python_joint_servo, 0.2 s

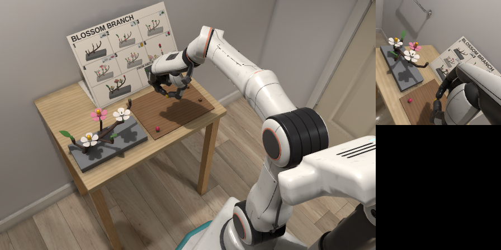R joints 34 -3 110 16 58 -74, 538 -197 167, -1 -1 -100, 99 16 -2, 0, tips 25 49 155, 27 76 157, 9 63 91, -14 60 82, -31 58 74. Torso joints 346. Base. Camera 43 412 997, 34 -52 -79, -80 -59 4
arm.servo_j([0.591, -0.052, 1.915, 0.280, 1.009, -1.295])
arm.gripper.move(0.000)
arm.move_thumb(0.025, 0.049, 0.155)
arm.move_index(0.027, 0.076, 0.157)
arm.move_middle(0.009, 0.063, 0.091)
arm.move_ring(-0.014, 0.060, 0.082)
arm.move_little(-0.031, 0.058, 0.074)
torso.move(0.346)
base.move(0.000, 0.000, 0.000)

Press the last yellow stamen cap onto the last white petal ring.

arm.servo_j([0.469, -0.079, 1.880, 0.209, 1.007, -1.122])
arm.move_thumb(0.025, 0.053, 0.153)
arm.move_index(0.027, 0.072, 0.155)
arm.move_ring(-0.014, 0.061, 0.081)
arm.move_little(-0.030, 0.058, 0.074)
